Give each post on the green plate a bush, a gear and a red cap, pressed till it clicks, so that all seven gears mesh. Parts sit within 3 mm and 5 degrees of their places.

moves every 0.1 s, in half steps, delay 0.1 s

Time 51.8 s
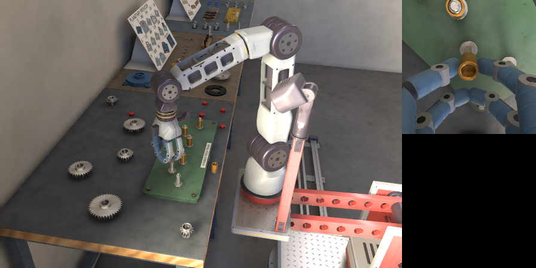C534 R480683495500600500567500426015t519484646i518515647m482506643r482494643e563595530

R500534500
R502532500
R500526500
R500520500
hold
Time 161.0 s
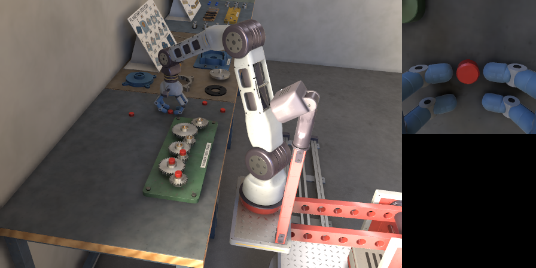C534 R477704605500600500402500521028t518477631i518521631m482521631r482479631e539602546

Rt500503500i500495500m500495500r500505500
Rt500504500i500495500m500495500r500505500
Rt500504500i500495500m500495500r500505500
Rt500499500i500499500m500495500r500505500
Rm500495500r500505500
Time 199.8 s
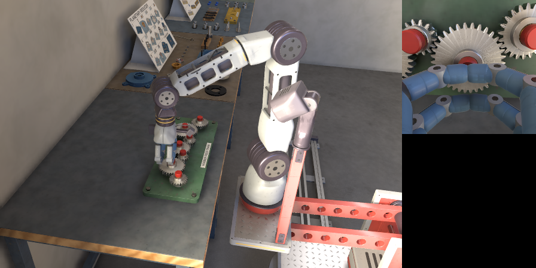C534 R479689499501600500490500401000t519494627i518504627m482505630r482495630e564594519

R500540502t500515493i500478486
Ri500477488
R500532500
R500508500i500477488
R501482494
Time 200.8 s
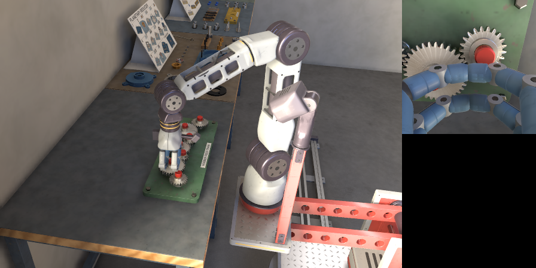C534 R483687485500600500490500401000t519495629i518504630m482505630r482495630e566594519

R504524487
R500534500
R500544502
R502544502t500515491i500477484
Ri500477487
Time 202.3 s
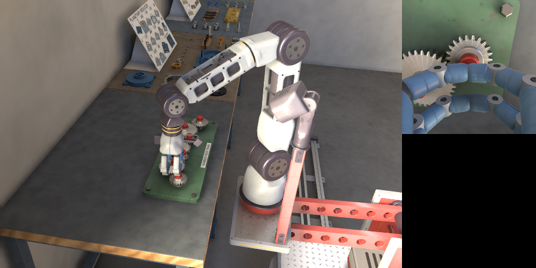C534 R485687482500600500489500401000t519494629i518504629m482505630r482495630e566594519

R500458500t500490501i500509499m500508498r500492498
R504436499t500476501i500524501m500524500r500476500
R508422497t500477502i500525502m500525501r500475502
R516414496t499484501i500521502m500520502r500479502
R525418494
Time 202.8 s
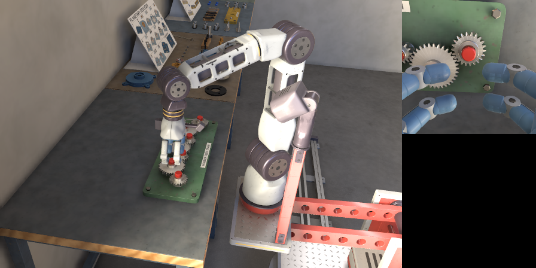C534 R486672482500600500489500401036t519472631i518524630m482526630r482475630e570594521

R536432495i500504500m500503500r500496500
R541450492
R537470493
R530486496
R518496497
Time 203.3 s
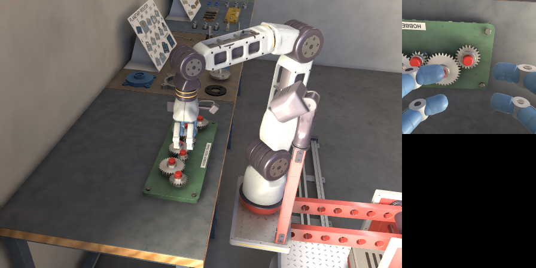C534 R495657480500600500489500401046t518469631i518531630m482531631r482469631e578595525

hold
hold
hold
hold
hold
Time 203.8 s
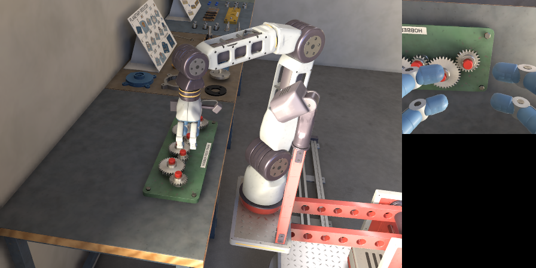C534 R497657480500600500489500401046t518469631i518531630m482531631r482469631e579595526

hold
hold
hold
hold
hold
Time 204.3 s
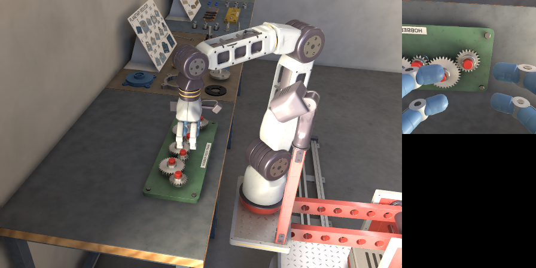C534 R497657480500600500489500401046t518469631i518531630m482531631r482469631e579595526

done
